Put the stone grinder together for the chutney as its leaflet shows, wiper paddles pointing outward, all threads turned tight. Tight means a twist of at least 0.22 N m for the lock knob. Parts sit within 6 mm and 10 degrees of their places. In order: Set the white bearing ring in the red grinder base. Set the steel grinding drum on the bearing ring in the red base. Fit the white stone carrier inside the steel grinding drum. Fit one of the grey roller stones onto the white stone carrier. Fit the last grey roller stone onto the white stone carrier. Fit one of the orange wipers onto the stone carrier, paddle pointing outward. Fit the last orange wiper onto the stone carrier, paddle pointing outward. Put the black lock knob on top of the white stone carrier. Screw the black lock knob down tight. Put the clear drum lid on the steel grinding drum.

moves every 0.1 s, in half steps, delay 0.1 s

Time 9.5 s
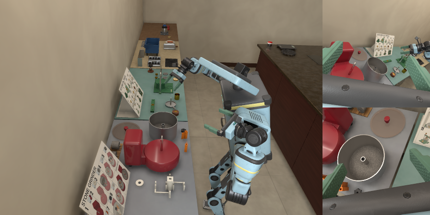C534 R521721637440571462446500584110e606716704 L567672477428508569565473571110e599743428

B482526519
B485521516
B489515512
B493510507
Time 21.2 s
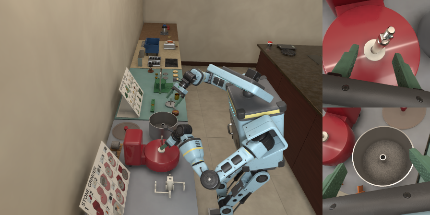C534 R523739613443577470454501589102e603721685 L513768536449581529548500587060e572754457

R493604497505528485500 L505456440500488502500
R493602495506526487467 L486484413503476506500
R493598495506526487500e477536476 L477500398504472509500
R491592496504526487490 L475502395504472509500
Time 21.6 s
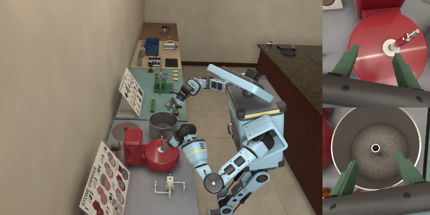C534 R521762612447584485473500596057e599730680 L513760521443579523537500593060e573751448

R485580497503518491500 L473502395504470509500
R481568495501508496500 L473504395502470510503
R477554496 L476504401500474510500
R479542496 L479502408499476508500
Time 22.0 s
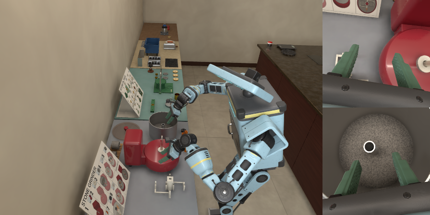C534 R518779611451587492485500599054e595737675 L507761498434574510515500599060e583750435

R486524499 L483502428501480506500
L487502450501486506503
L493502473499492504500
hold
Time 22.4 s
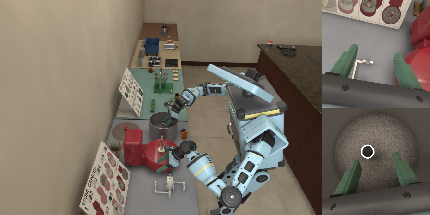C534 R515783611451587492484500599054e594740673 L503762484429571502502500600063e589749428

L500500500
hold
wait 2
R490508490
R480516481
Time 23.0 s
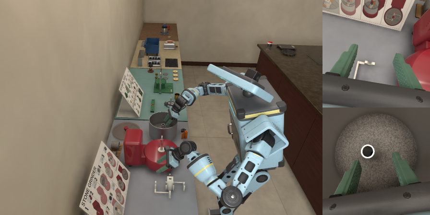C534 R515783611451587492484500599054e594740673 L503761483429570501502500600063e590749428

R478524482
R479528487
R483528495
R486522499
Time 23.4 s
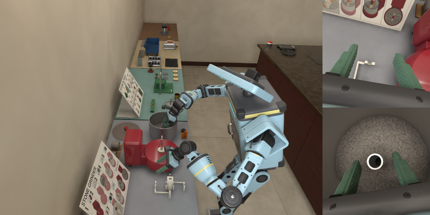C534 R510789607451587492484500599054e591743669 L503761483429570501502500600063e590749428

R492512499
hold
hold
R502500500500500500460
R500500500500500500460
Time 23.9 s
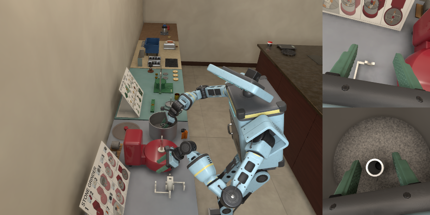C534 R509791607451587492484500599054e590744667 L503761483429570501502500600063e590749428

R500500500500500500460
R500500500500498500472
hold
R500500498498500500500
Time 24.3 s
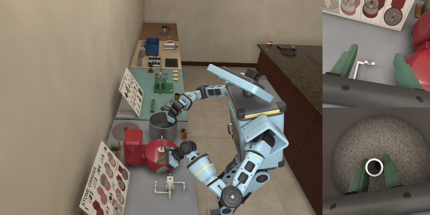C534 R509791607451587492484499599023e590744667 L503761483429570501502500600063e590749428

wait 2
R500478498
R500454498
R496424491498498500500
R492406481499494504500e478462500
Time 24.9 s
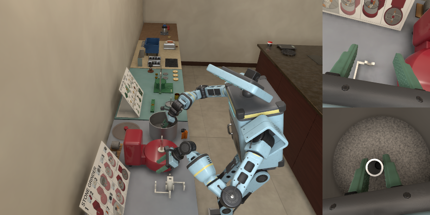C534 R509789607452588492484500599023e589744668 L503762483429571501502500600063e590749428

R496390464499490504500
R492386455499486504500
R491388449499482504500
R491396449499484504500
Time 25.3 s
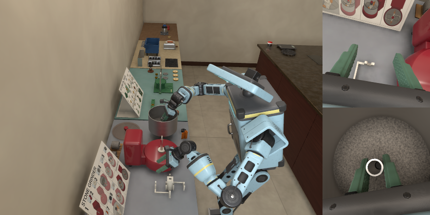C534 R508769600453588488476500597023e583736665 L503761483429570501502500600063e590749428

R492396445499484504500
R497400440498484502500
R500404435498484502500
R502410433499484504500
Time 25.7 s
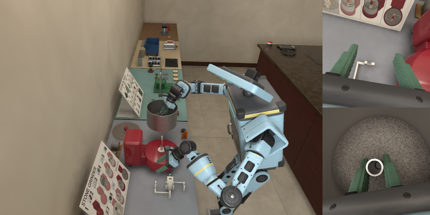C534 R506749588455588482464500593023e573728658 L503761483429570501502500600063e590749428

R503414428499484504500
R504420422496484503500
R505430414496482503500
R504446408498482502500
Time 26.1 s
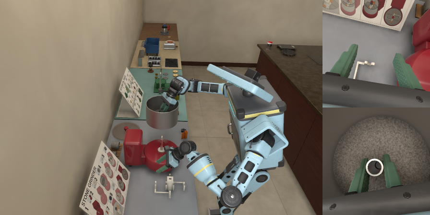C534 R506733572457587476453501588023e564720646 L503761483429570501502500600063e590749428

R503468402498484502500
R502490400498484502500
R502506408498484502500
R500510421498486500500
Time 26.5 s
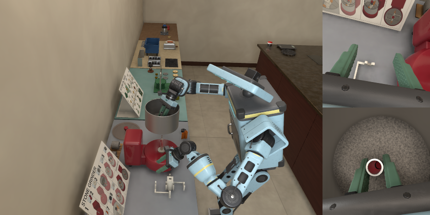C534 R506728550460587470441501581023e558715630 L503761483429570501502500600063e590749428

R501508441500492500500
R503502459500494502500
R503496481
hold
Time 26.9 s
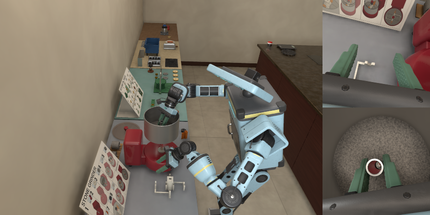C534 R506731536463587467435500576023e556716619 L503761483429570501502500600063e590749428

hold
R503488504498500500500
R504490501
R506498501498500502500
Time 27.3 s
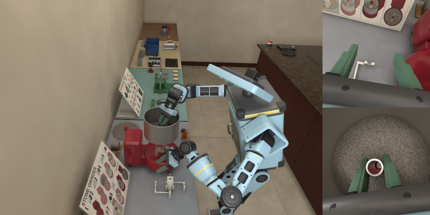C534 R506732535463587467434501576023e556716618 L503761483429570501502500600063e590749428

R509508503
R509512503
R506510501
R504510501
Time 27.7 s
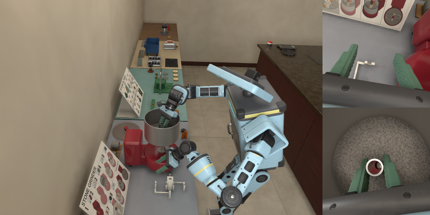C534 R506735535462586467435501576023e556718619 L503762483429571501502500600063e590749428

R504508501
R502502502
hold
hold
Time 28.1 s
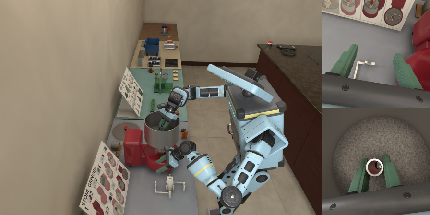C534 R506739535462586467434501575023e556720620 L503762483429571501502500600063e590749428

hold
R504488501
hold
R506486501
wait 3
